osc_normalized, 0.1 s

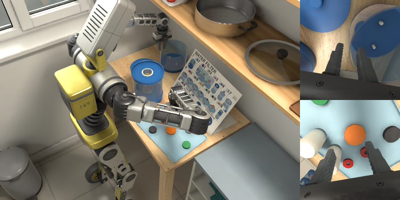R 356 -183 876, 0 0 -100, -93 38 0, 53. L 605 290 930, 0 0 -100, 99 -11 0, 25. Base. Camera -286 -911 2134, 36 55 -75, 83 -56 0

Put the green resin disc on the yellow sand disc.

[0.002, -0.127, -0.077, 0.003, 0.000, 0.012, 0.03, 0.000, 0.000, 0.000, 0.000, 0.000, 0.000, 0.55, 0.000, 0.000, 0.000]
